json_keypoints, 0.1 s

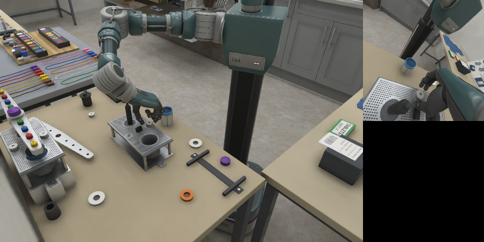R 428 -236 901, -1 1 -100, -76 65 1, 29, tips 15 25 124, 24 69 125, 6 69 125, -10 40 66, -22 40 59. Base. Camera 1062 175 1458, -73 -33 -60, -40 91 -1
{"arm": {"points": [428.3, -237.2, 1020.5, 446.3, -252.1, 900.2, 408.8, -220.1, 900.8], "thumb": [14.9, 24.5, 124.2], "index": [24.0, 68.8, 125.2], "middle": [6.1, 68.9, 125.2], "ring": [-9.8, 40.1, 65.8], "little": [-21.7, 39.5, 59.1]}, "base": [0.0, 0.0, 0.000]}

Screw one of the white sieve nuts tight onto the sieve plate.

{"arm": {"points": [429.3, -236.3, 1018.9, 451.9, -240.9, 898.6, 403.9, -230.3, 899.2], "thumb": [15.6, 24.4, 124.3], "index": [24.0, 68.0, 125.2], "middle": [6.0, 68.6, 125.2], "ring": [-9.8, 40.2, 65.4], "little": [-21.7, 39.6, 58.7]}, "base": [-0.1, 0.0, 0.000]}
